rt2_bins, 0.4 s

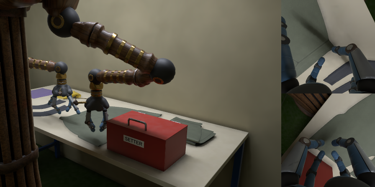R 324 -222 73, 0 0 -100, 99 -16 0, 40, tips 0 -30 179, 29 0 178, 0 30 179, -30 0 179. L 469 152 61, 0 0 -100, -99 15 0, 40, tips 0 29 178, 146 0 157, 0 -30 179, -146 0 157. Base. Camera -753 -1004 626, 87 42 -26, 44 -90 3

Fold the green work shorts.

0 103 127 114 128 128 128 202 128 128 128 128 128 128 128 128 128 128 128 128 124 122 117 128 128 128 204 128 128 128 128 128 128 128 128 128 128 128 128 128 128 128
